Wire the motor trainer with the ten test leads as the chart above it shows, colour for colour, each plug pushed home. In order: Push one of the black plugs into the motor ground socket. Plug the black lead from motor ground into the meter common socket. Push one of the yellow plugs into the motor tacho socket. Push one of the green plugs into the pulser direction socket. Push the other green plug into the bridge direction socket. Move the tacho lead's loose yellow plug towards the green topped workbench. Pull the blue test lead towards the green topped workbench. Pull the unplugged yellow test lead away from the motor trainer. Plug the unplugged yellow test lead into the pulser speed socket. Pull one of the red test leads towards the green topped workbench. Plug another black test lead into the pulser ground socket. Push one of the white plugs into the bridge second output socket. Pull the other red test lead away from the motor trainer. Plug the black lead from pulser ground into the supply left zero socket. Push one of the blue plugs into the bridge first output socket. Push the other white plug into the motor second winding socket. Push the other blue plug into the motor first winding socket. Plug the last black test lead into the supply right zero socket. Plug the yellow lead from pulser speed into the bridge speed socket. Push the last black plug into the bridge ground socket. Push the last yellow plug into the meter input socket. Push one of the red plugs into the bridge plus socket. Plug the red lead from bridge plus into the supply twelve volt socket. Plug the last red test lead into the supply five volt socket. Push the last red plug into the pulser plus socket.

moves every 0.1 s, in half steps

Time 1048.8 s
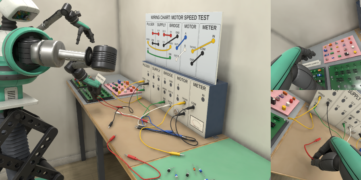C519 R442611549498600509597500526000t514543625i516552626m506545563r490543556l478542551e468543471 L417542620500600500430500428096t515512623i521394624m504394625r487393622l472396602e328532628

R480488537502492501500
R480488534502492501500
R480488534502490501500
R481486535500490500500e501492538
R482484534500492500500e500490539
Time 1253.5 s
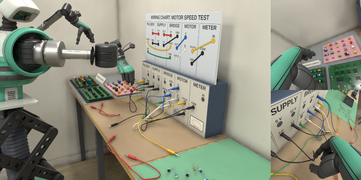C519 R489593560510597521551513415007t515531624i515563625m506543574r490540566l479539560e468542485 L417542621500600500430500428096t515512623i521394624m504394625r487393622l472396602e328533628

R437528570476492493500e481480610
R458542554479494492500e477480593
R482554534487496495500e481500563
R498552520e488514532
R503536507
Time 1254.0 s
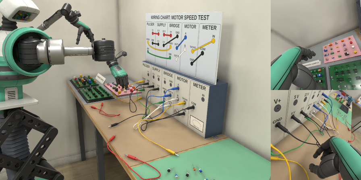C519 R483603570514599509554500416007t515531624i515563625m506543574r490540566l479539560e463541505 L417542621500600500430500428096t515512623i521394624m504394625r487393622l472396602e328533628

hold
hold
hold
R496514502499514502500
R493532503497526505500
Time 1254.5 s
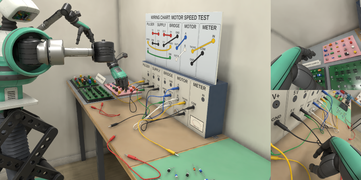C519 R483606570514599509552501414007t515531624i515563625m506543574r490540566l479539560e463542506 L417542621500600500430500428096t515512623i521394624m504394625r487393622l472396602e328533628

R490544506497534505500
R490542506498534503500
R489542503498534503500
R490542501500530504500
R492546502500518504500
